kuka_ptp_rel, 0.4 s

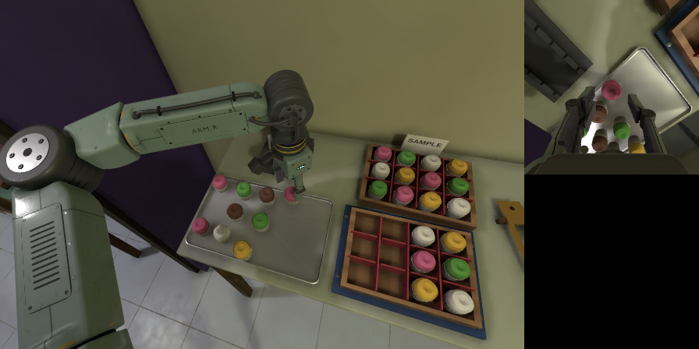R joints -48 103 85 111 -104 -90 -18, 678 -70 82, 0 0 -100, -71 -71 0, 54. Torso joints 617. Base. Camera 381 -157 584, 50 27 -82, 31 -94 -12

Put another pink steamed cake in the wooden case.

PTP_REL {A1 0.62, A2 -2.61, A3 3.01, A4 0.55, A5 3.51, A6 1.89, A7 -0.60}
